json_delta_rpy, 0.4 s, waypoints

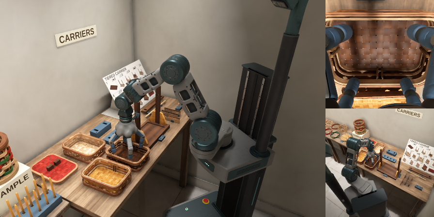R 453 -184 877, 0 0 -100, 14 99 0, 112, tips 0 -65 157, 65 0 158, 0 66 158, -65 0 158. Base. Camera 739 766 1646, -39 -78 -49, -90 44 2

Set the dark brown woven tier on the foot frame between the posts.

{"arm": {"position": {"x": -0.2, "y": -1.0, "z": -22.2}, "rotation": {"roll": -0.1, "pitch": 0.0, "yaw": 0.0}, "thumb": {"thumb_x": 0.0, "thumb_y": -0.2, "thumb_z": 0.0}, "index": {"index_x": 0.8, "index_y": 0.0, "index_z": -0.2}, "middle": {"middle_x": 0.0, "middle_y": 0.4, "middle_z": -0.1}, "ring": {"ring_x": -0.8, "ring_y": 0.0, "ring_z": 0.0}}, "base": {"forward": 0.1, "left": 0.0, "turn_left": 0.0}}
